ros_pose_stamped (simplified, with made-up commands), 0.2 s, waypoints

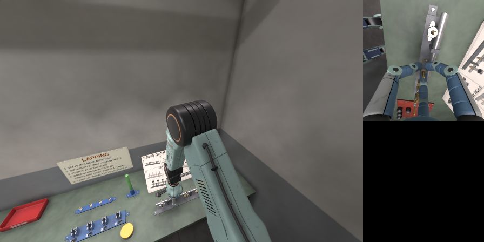R 363 -67 74, 0 0 -100, 78 -62 0, 8, tips 0 -12 146, 11 6 144, -11 6 145. Base. Camera 40 152 799, 67 -56 -49, -64 -77 0
pose: {position: {x: 0.3630, y: -0.0670, z: 0.0743}, orientation: {x: -0.900, y: -0.436, z: 0.000, w: 0.001}}
gripper: {position: 0.0084}
thumb: {thumb_x: 0.0000, thumb_y: -0.0122, thumb_z: 0.1456}
index: {index_x: 0.0106, index_y: 0.0056, index_z: 0.1444}
middle: {middle_x: -0.0107, middle_y: 0.0063, middle_z: 0.1447}
base: {forward: 0.0000, left: 0.0000, turn_left: 0.000}

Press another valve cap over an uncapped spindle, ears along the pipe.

pose: {position: {x: 0.3630, y: -0.0670, z: 0.0725}, orientation: {x: -0.901, y: -0.434, z: 0.001, w: 0.001}}
gripper: {position: 0.0107}
thumb: {thumb_x: 0.0000, thumb_y: 0.0075, thumb_z: 0.1342}
index: {index_x: -0.0126, index_y: -0.0073, index_z: 0.1285}
middle: {middle_x: 0.0123, middle_y: -0.0070, middle_z: 0.1290}
